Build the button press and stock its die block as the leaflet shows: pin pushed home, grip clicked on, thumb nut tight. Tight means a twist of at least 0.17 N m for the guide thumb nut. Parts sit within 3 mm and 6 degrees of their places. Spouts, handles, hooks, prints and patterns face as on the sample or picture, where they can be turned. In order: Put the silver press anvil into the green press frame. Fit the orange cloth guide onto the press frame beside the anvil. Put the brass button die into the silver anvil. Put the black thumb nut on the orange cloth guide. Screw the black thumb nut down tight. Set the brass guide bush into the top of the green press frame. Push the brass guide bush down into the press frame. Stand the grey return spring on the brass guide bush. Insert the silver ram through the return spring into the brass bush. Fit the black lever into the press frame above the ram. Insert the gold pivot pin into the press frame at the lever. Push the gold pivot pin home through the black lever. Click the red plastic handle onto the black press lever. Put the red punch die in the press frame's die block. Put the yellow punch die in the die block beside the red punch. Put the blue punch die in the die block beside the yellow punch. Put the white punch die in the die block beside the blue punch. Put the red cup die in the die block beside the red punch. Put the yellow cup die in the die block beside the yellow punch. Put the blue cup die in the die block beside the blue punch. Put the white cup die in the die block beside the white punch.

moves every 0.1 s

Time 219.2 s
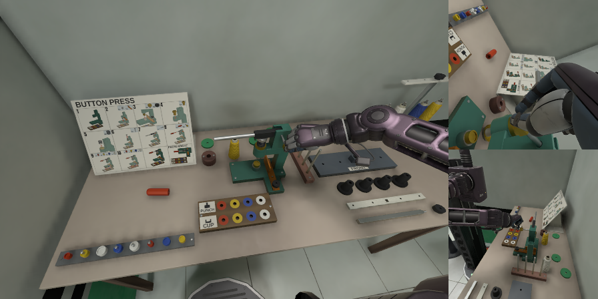C549 R549601334469588535405471488000t513536604i513550605m505536562r492534555l482532550e613557266

Ri500497500
Ri500496500
Ri501495500
R499500501
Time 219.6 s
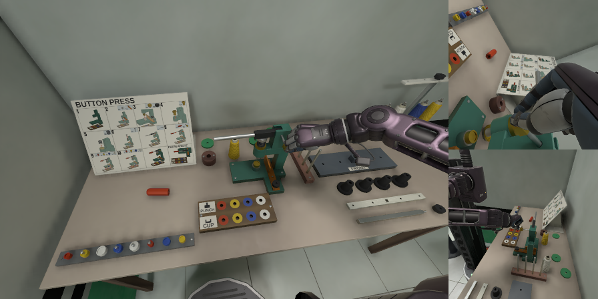C549 R549601334469588535405471488000t513536605i513547606m505536562r492534555l482532550e613557266

R499500503t500502499i500497499
R498499505t501508497i501493497m500500499r500500499
R497498508t501507498i501495498m501500498r500500498l501501498
R497497510t500509497i501492497m501500497
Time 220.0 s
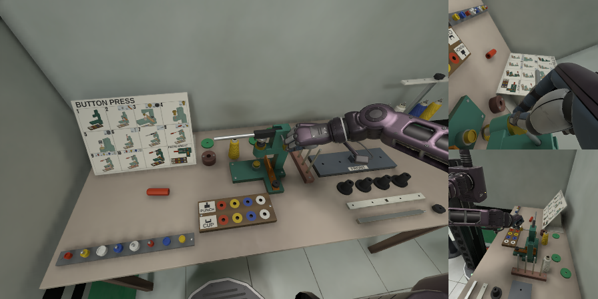C548 R549601336469589534405471488000t514536604i514544605m505536561r492534554l482533549e612557268

R498497514t500514495i502489495r500500497
R498498517m500500497l500500498
R497500518t499513495i501488495r500500498l500500498
R497501518m500500497r500500498
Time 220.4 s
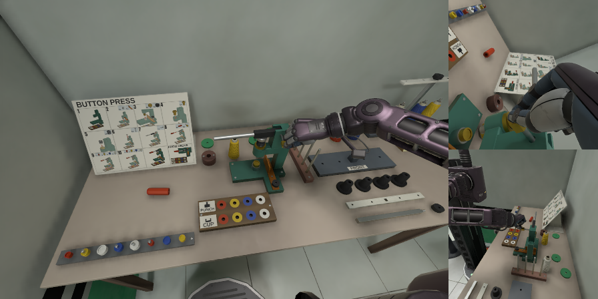C548 R548600340469589534405471488000t516538604i515545605m506536558r492533551l482533547e611557272

R497500518r500500498l500500498
R498500516m500500497r499500498
R499501514r499500498l500500498
R499501512r500501498
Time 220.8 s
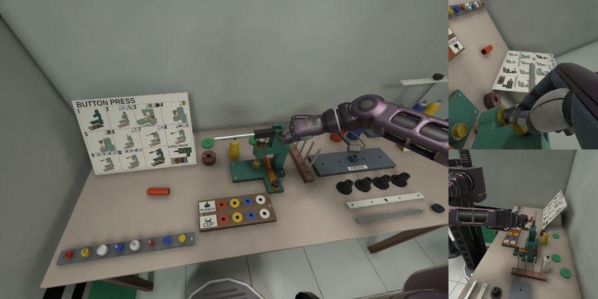C548 R548600343469589534405471488000t515537605i514544605m506536555r492533549l482533545e609558276

Rm500501498l500501499
Rr500501499l500501499
Rr500501499
Rl500501499
Rr500501499
R498501510
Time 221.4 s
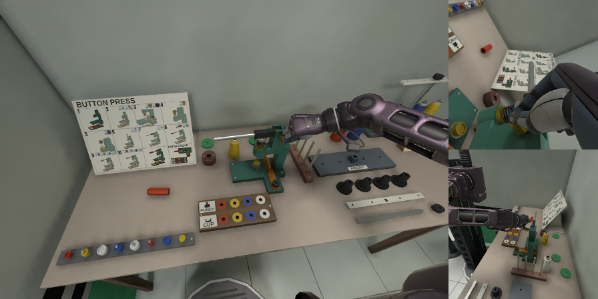C548 R548600344469589534405471488000t515537605i514544605m506537553r492535547l482535543e609558276

R498501512r499501500
R498501512
R498501511
R498501510
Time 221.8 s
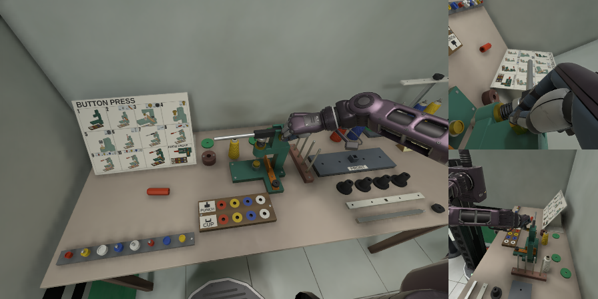C548 R548600346469589534405471487000t515537605i514544605m506537553r491536547l482535543e608558278

R499501511
R498501512
R498502513
R498502514
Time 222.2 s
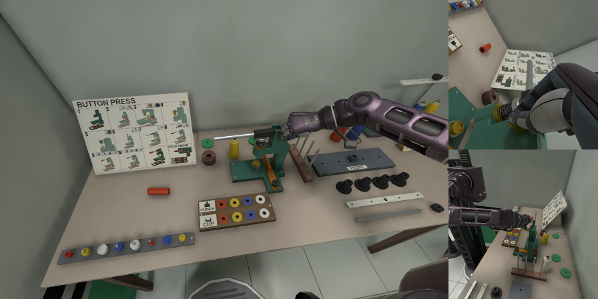C548 R547600347469589534405471487000t515536605i514543605m506537553r491536547l482535543e608558280

Ri502490496
R499502514
R499502514
hold
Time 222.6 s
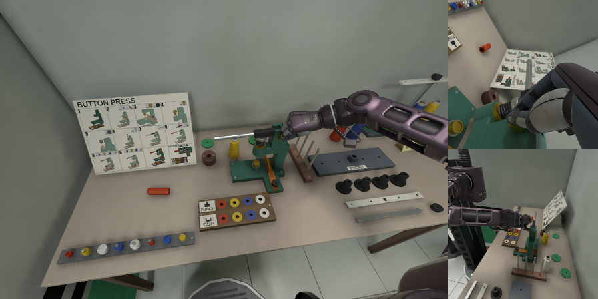C548 R547600348469589533405471487000t517536605i516543605m506537553r491536547l482535543e607558280

hold
hold
R498502514
hold
R498502515
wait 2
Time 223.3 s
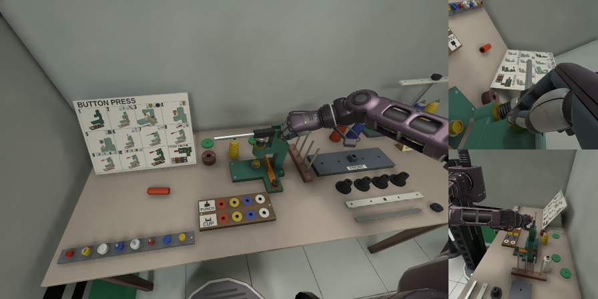C548 R547600348469589533405471487000t517536605i516543605m506537553r491536547l482535543e607558281

R498503516
hold
hold
R498503505501501500500
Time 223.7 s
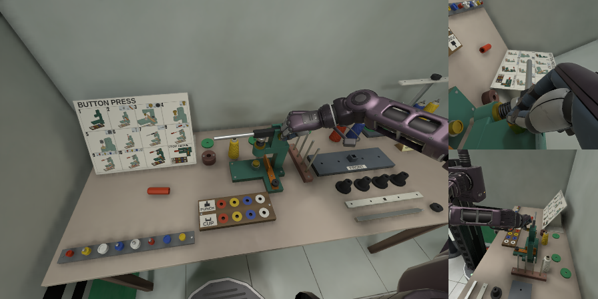C548 R547600348468589533405471487000t517536605i516543605m506537553r491536547l482535543e607558282

R499502504503502500500
R500500495
R501496486503502500500
R501493480
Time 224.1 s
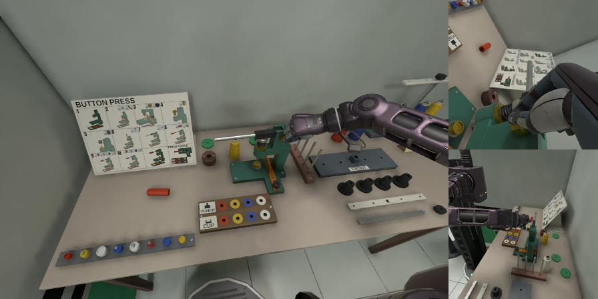C549 R548599342469588536405471488000t515536605i515544605m506537553r491536547l482535543e610558273

R502492480
R501494488
hold
hold
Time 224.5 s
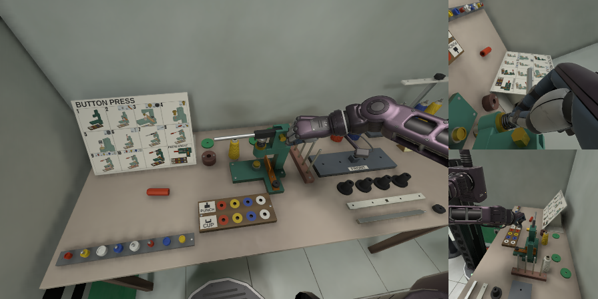C548 R549597338469588536405471488000t515536605i515544605m506537553r491536547l482535543e612557269

hold
Rt499510496i501493497m500501499r500501499l500500499
R499499499t498504498i500498499m500501500l500500499
R498495499t498498499i499503500m500500502r500500501l500500501
R497488500500501500500t498485501i498513501m500498506r500499503l501498504
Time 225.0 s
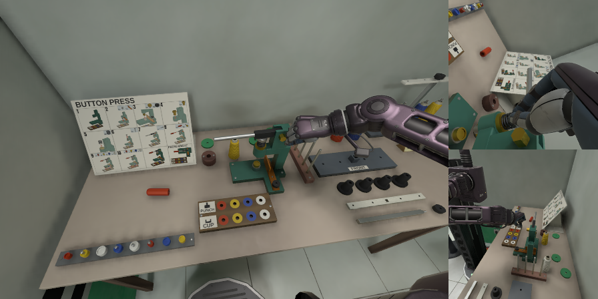C549 R549596338469588536405471488000t514536604i514546605m506538553r491536547l481535542e612557269

R494480503t498478500i498520500m500500507r500498506l501498505
R491473505500502499500t499480500i499518500m500499507l501498506
R487471506500502499500
R485473506500502499500i500504500m500499503r500500502l500500503
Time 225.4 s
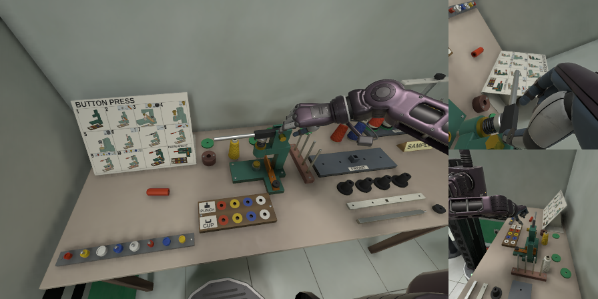C549 R546587340470588537404472490024t512515605i513565606m506537561r491534552l482533549e611555271

R486480506500502500500r500500502
R489488505500502500500
R493495503
R497498501i500499499r500500501
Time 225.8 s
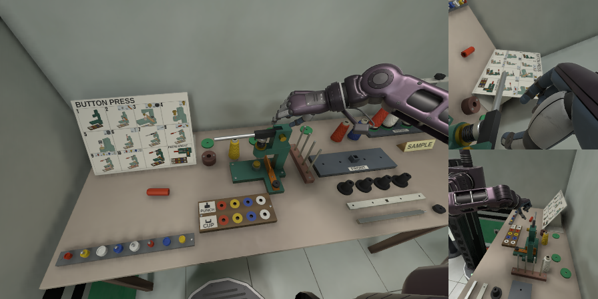C549 R542581342472588537404472493026t512513604i513566606m506536562r491534554l482533550e610554274

hold
Ri500499500r500499501
hold
B498503503
B493512511
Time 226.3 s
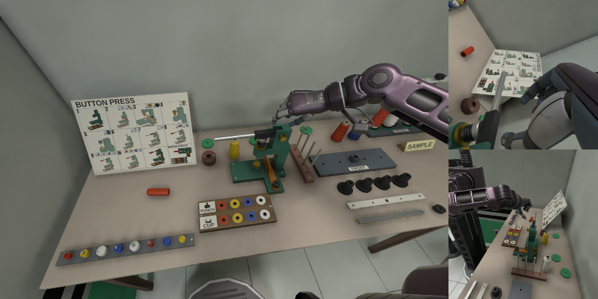C549 R541581342471588537404472493025t512513604i513565606m506536562r491534555l482533550e609554274

Rt500501500 B486525522
B478536533
B472544541
B469550546
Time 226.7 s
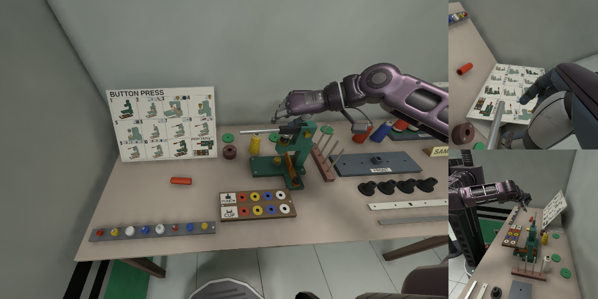C549 R541581342471588537404472493025t512513604i513565606m506536562r491534555l482533550e609553273

B469551546
B471548544
B475540538
B481531529
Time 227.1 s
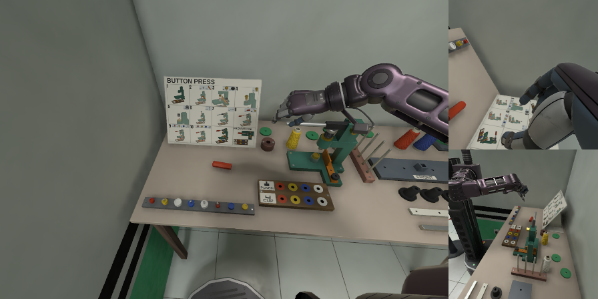C548 R542581342472588537404472493025t512514604i513565606m506536562r491534555l482533550e611554274

B489519517
hold
hold
hold
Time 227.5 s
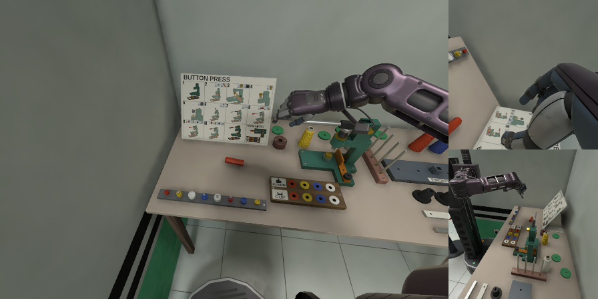C548 R542581342472588537404472493025t512514604i513565606m506536562r491534555l482533550e610554274

hold
hold
hold
hold
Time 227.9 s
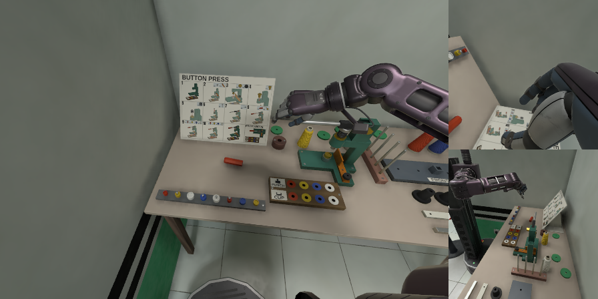C548 R542581342472588537404472493025t512514604i513565606m506536562r491534555l482533550e610554274

hold
R498500500500502500500
R496501500499505499500
R495503500499509499500
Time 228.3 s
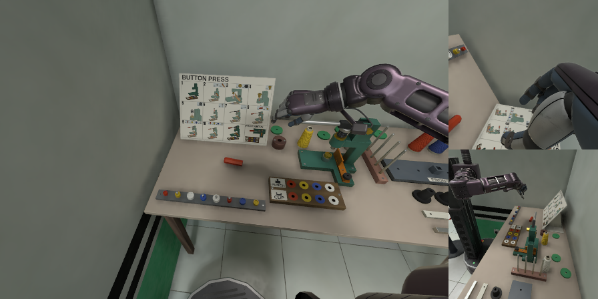C549 R541582343473589538404472496025t512514604i513565606m506536562r491534555l482533550e610553274

R494505501498512498500
R493506501497515498500
R491506502497518498500
R490506502497519498500
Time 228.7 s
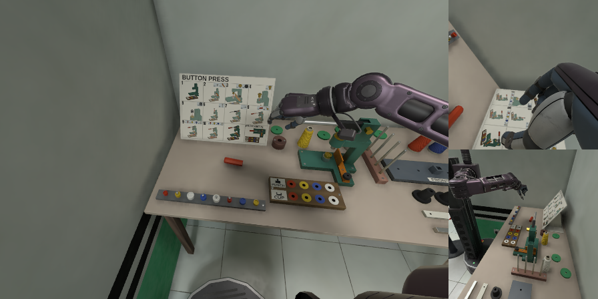C549 R539584343483591539404475516025t512514604i513565606m506536562r491534555l482533550e610553273

R490506502497519498500
R490507502497520498500
R491507502497520498500
R491506502497520498500
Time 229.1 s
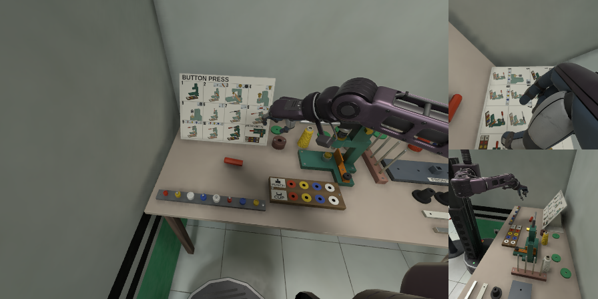C549 R536587344496593538412479542025t512514604i513565606m506536562r491534555l482533550e609552276

R491506503497520498500
R490507503497519498500
R490507503497519498500e488497518
R488509502497520499500e486496520
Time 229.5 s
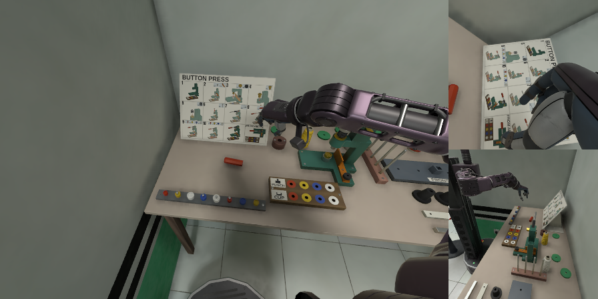C549 R533590346508594533426484565025t512514604i513565606m506536562r491534555l482533550e604551282

R485511500497520499500
R481513499497519499500
R478515497497519500500
R476517496497520501500
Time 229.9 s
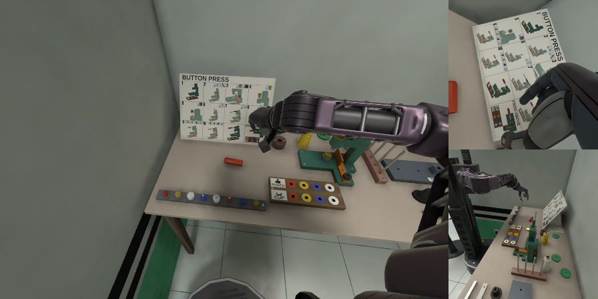C549 R527595345517595525446488583025t512514604i513565606m506536562r491534555l482533550e596551293

R475518496497520501500e465499530
R474518496496519500500e463493529
R475518497496519500500e457483527
R477520502497519501500e457480523
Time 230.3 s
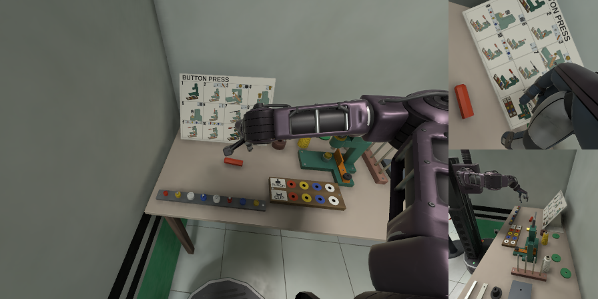C549 R517603343522596515470492595025t512514604i513565606m506536562r491534555l482533550e581549305

R479522508497520501500e453483521
R481526517497520501500e454490518
R483530524497519501500e452499516
R485533531497518502500e452502513
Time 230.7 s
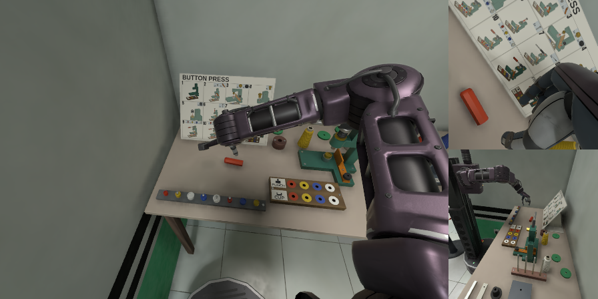C549 R510614350523597504498496600025t512514604i513565606m506536562r491534555l482533550e562544312

R487535534498518502500e456510510
R490535531499516502500e462521508
R493536524499512502500
R496533515499508501500
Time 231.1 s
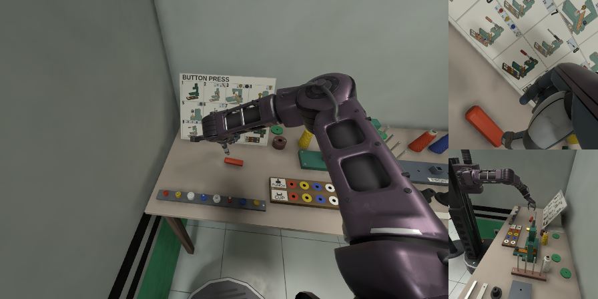C549 R506628362521598496520499598025t512514604i513565606m506536562r491534555l482533550e546551315

R499529507499505501500
R500520502
R500513500
R500506499
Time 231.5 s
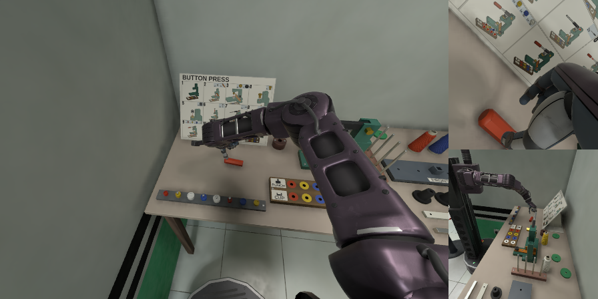C549 R505638364520598494525501597025t512514604i513565606m506536562r491534555l482533550e543559316

hold
hold
R501503498
R501507498
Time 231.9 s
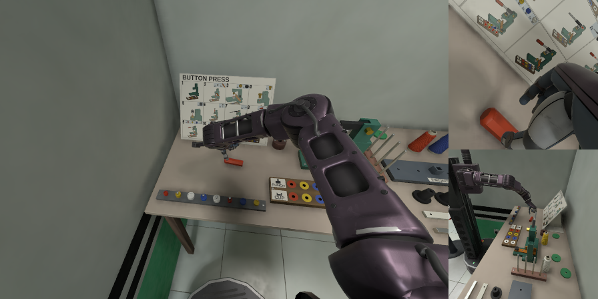C549 R506639364520598494524501597025t512514604i513565606m506536562r491534555l482533550e543560316

R502513498
R503516499
R503518498
R503517498e497508499
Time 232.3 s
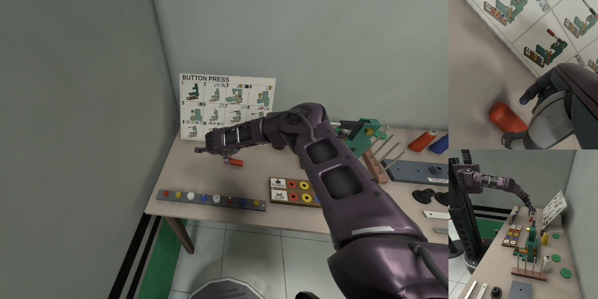C549 R507646363520598494524501597025t512514604i513565606m506536562r491534555l482533550e543564315

R502513498
R501508498
R500504498
hold
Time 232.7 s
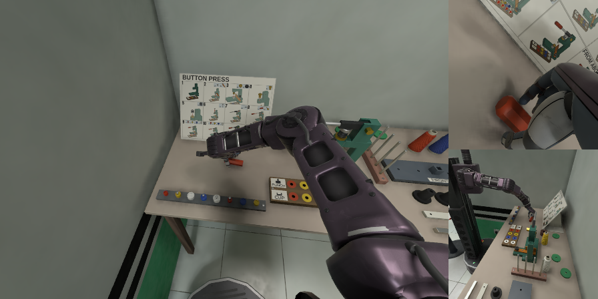C549 R508649363520598494525501597025t512514604i513565606m506536562r491534555l482533550e542566315

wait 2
Rt500505500i500495500
hold
Ri500494500
Rt500504500i500494500
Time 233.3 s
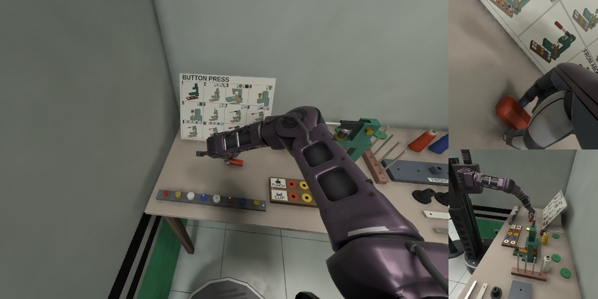C549 R508649363520598494524501597018t513518604i513560606m506536562r491534555l482533550e542566315

Rt500504500i500494500
Ri500494500
Rt500504500i500494500
Rt500503500i500496499
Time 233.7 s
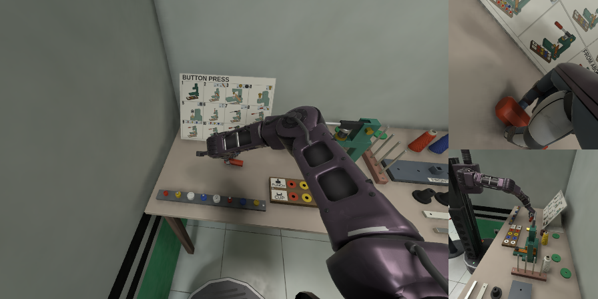C549 R508649363520598494524501597013t513520605i513555606m506536562r491534555l482533550e542566315

Rt500507498i501492497m500500498r500500499l501500499
Rt501512497i502488496m500500497r500500497l501500498
R499499499
R499497499t501514497i502488497m500500497l501500498
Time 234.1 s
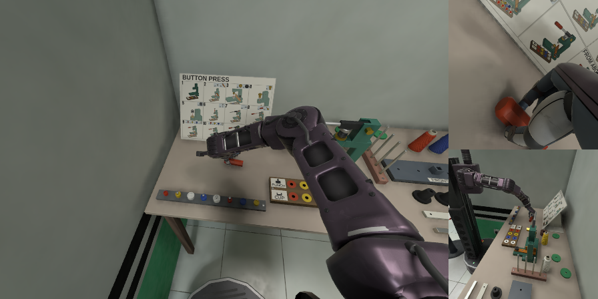C549 R508649363520598494524501597012t513521604i513553605m506536560r492534553l482533548e542566315

R501492500m500500497r500500498l500500498
R504486502501498500500t501513497r500500498
R510479504500497500500m500500497r500500498l500500498
R516473506500496500500
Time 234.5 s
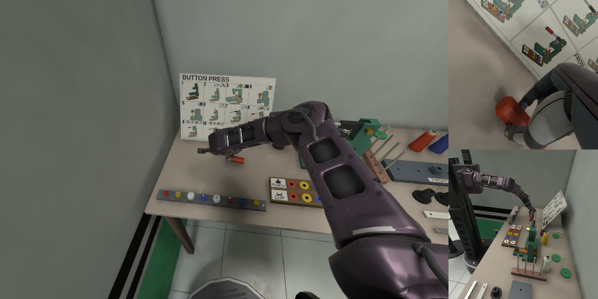C549 R510644364520598495522500597011t513522604i513554606m506536557r492533551l482533546e545562315

R522467507500495500500i502487496m500500497r500500498l500501498
R526462507500495500500
R529458506500495500500e531468494
R530457504500496500500m500501499r500501498l500501498
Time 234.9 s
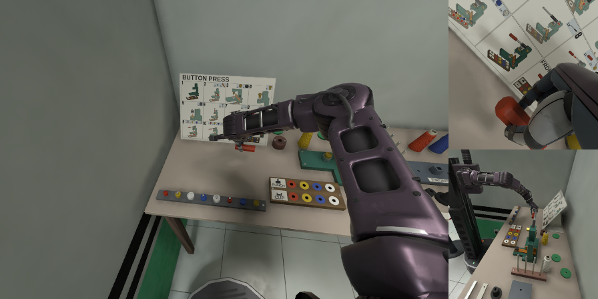C549 R520630368520598497515500599011t513522604i513554606m506536554r492533549l482534544e557551314

R530457502500497499500
R530458502500497500500
R531458503e535485484
R532461504m500501499r500501499
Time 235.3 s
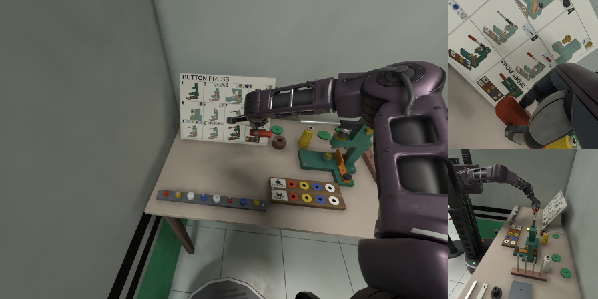C549 R532613369520598498511500599012t513522604i513554606m506537553r492534548l482535543e571542308

R533465503500499499500
R531472502
R528480500
R523489499
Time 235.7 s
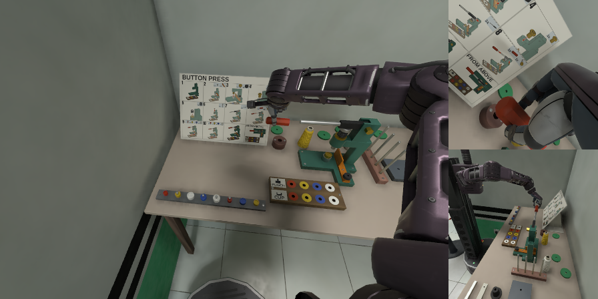C549 R545601371520598498510500599012t513522604i513554606m506538552r492535547l482535543e581538302

R517496499
R511499499
R507500499
hold
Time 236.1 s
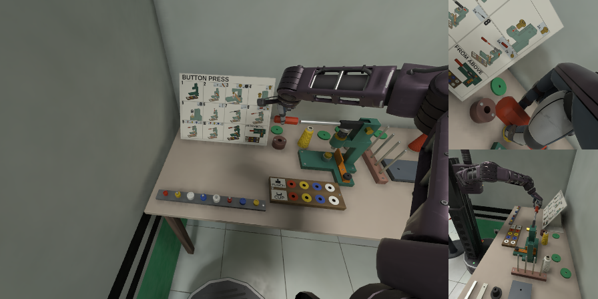C549 R551600370520598498510500599012t513522604i513554606m506538552r492535547l482535543e585539300

hold
hold
hold
R499499498500500499500
hold
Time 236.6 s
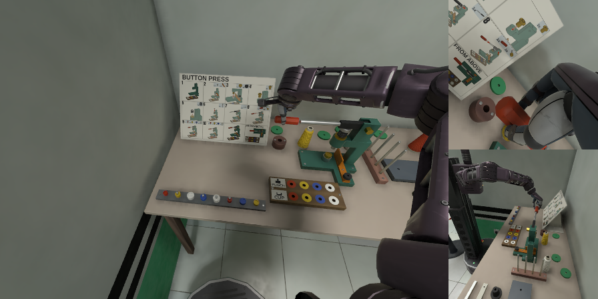C549 R551600370521598498510500599012t513522604i513554606m506538552r492535547l482535543e585539300

R499500497500501497500
R499500497500501497500
R499500497500500497500
R500500498500500498500
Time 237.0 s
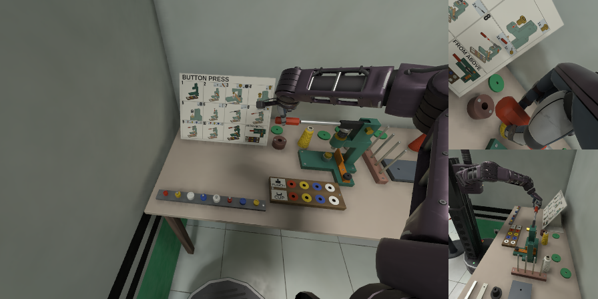C549 R552601370525597498511500599012t513522604i513554606m506538552r492535547l482535543e584538300

R501499498500500498500
R502499498
R503499498
R504499498
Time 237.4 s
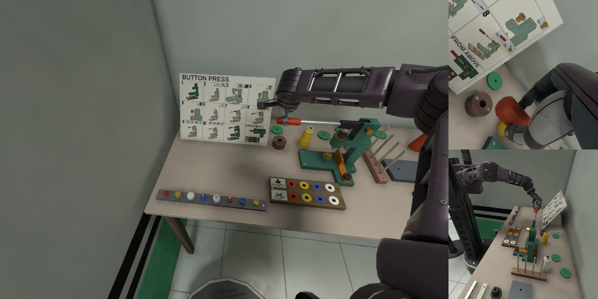C549 R553601369526597497511500599012t513522604i513554606m506538552r492535547l482535543e584538300

R505499498
R505499498
R505499498
R505499499e503498497
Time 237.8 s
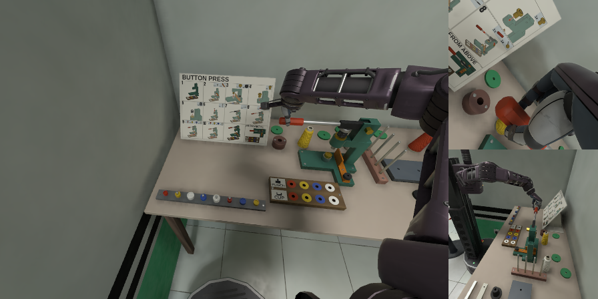C549 R555601369526597498511500599012t513522604i513554606m506538552r492535547l482535543e586539299

R505499499e503497497
R503499499
R501499499
hold
hold
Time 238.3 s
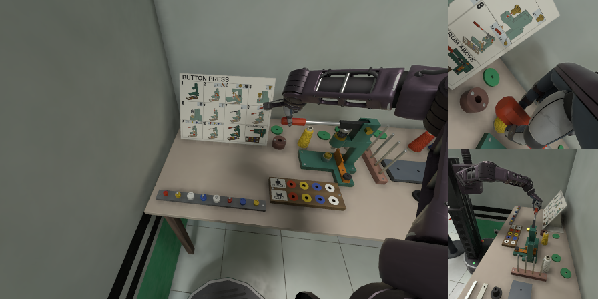C549 R557601369526597497511500599012t513522604i513554606m506538552r492535547l482535543e587538298

R503499498
R508499498t503522493i503479491m500499501r500501501l500500501
R514499498t505533485i506468483
R517499498t506537481i508465479
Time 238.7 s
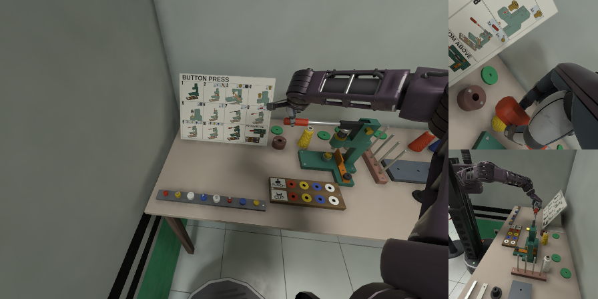C549 R560601369526597497511500599011t513522604i513553605m506537553r492536548l481535543e589539297

R519498497t505538481i508464479r499501500e515511490
R519498497l501500499e514510490
R517499497r500500499
R513499498
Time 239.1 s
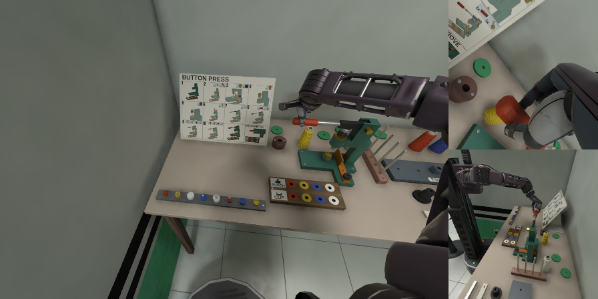C549 R567600368526597497511500599010t514523604i513553605m506537553r491536548l482535543e593541293

R510499498
R509499498
R507499498
R506499498
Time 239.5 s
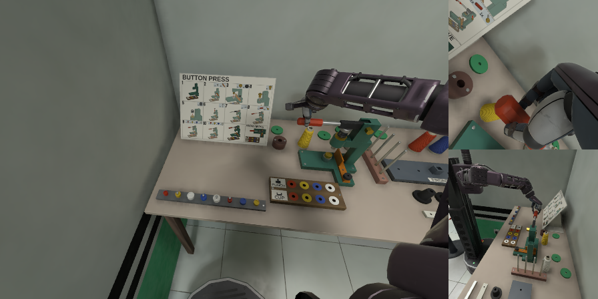C549 R571600368526597498511500599010t514523604i513553605m506537553r492536547l482535543e596542291

hold
hold
R501500499
R499500499
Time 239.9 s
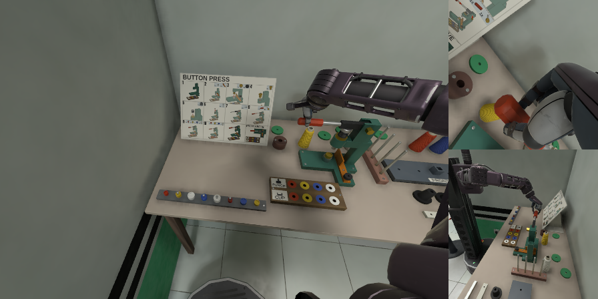C549 R571600368526597498511500599010t515523604i513553605m506537553r492536547l482535543e596542291

R499500498
R499500498
Rt502537481i507463478m500501499
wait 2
R499499499
hold
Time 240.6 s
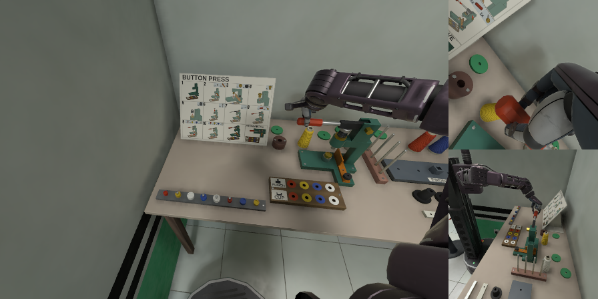C549 R570600368526597498511500599010t513523604i513553605m506538552r492536547l482535543e596542292

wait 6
Rt502527489i505472487
Rt500508498i501491498
Rt500499500i500501500
Rt500497500i500503500
Rt500496500i500505500m500500501
